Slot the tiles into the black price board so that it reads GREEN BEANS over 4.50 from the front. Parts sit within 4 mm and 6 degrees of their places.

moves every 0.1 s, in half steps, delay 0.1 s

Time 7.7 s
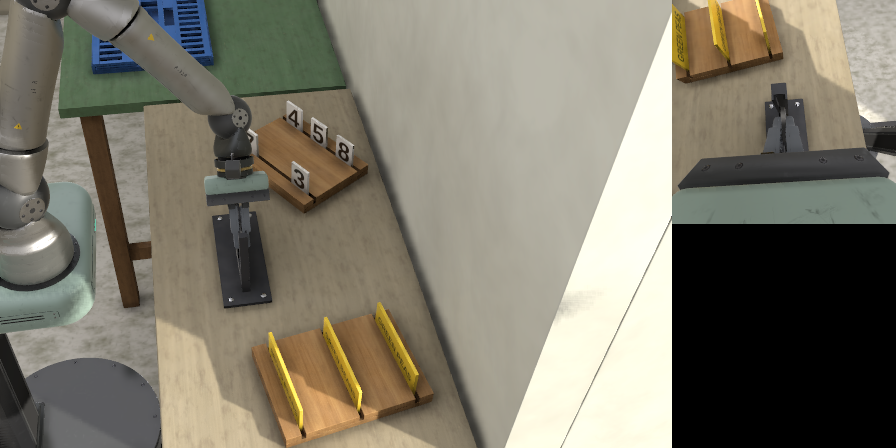C546 R470771498510584446402500481005e399659526

R500500500
hold
R500486502
R501466506
R504446521502498500500
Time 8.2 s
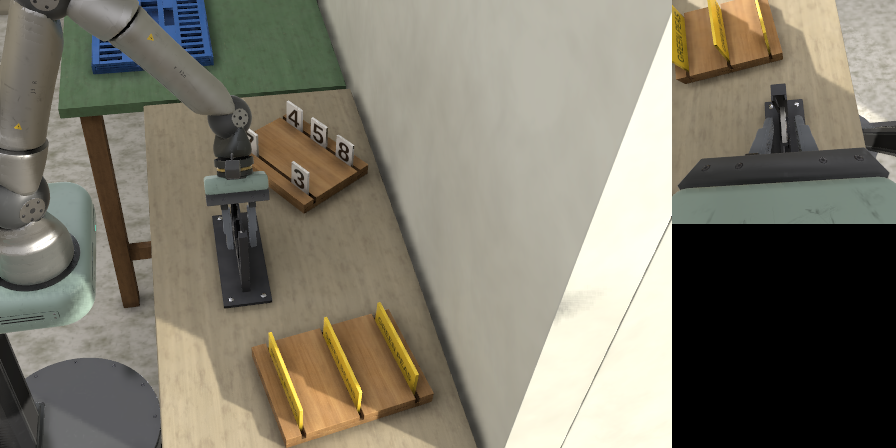C546 R470770498510584446402500481030e398659526

R507434546506494501500
R513442574510488502500
R519462596514486503500
R522482609515484505500
R521498613517484506500
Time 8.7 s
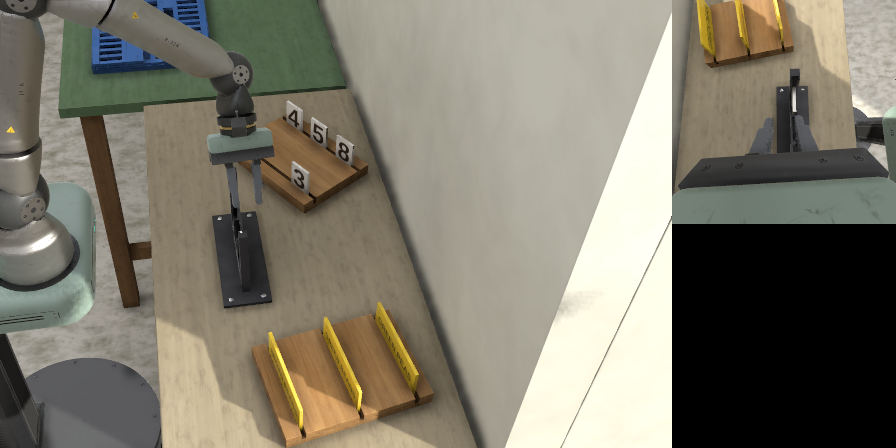C546 R473755514513587453404500473030e391656521

R521508613517484506500
R521514613517482506500
R521520613515482507500
R521522613515484507500e531524549
R522522611517484508500e531526547
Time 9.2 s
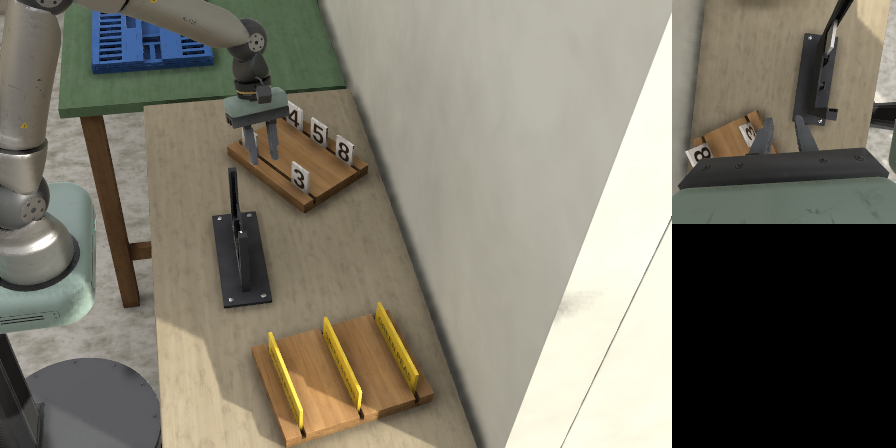C546 R479757545514594469409500458030e398660530

R522522611517482508500
R522522611517482508500
R520522610514484509500
R520522610514484509500
R519522612516482510500
